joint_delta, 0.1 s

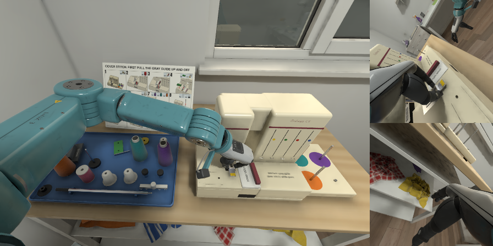R joints -23 38 1 114 20 -43 20, 341 -361 678, 0 0 -100, 100 0 0, 96, tips 15 -12 123, 21 106 124, 4 106 125. L joints 91 29 -94 113 54 -54 21, 471 0 908, 23 8 -97, -36 93 -1, 5, tips 16 -33 124, 15 -61 126, 7 -45 62. Torso joints 271. Base. Head 22 42. Camera 160 32 1333, 69 28 -67, 38 -93 0

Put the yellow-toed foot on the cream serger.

L495497501502485490521495t501490497i502510497m500500500 B500500500
